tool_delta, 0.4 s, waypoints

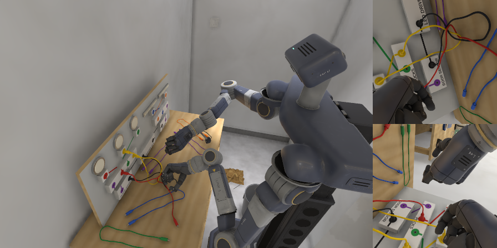R -80 646 693, -87 47 18, -20 0 -98, 11, tips 18 28 106, 18 66 107, 6 43 74, -10 40 66, -22 39 60. L -66 713 515, -57 55 -61, 64 -17 -75, 12, tips 18 -28 107, 18 -66 108, 6 -44 74, -10 -40 66, -21 -39 59. Base. Camera 878, 1 59 80, 100 -2 0

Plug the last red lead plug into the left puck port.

R496503508478452494501t500500500i500500500m500500500r500500500l500500500 L515521515472531470501t500500500i500500500m500500499r500500500l500500500 B500500500
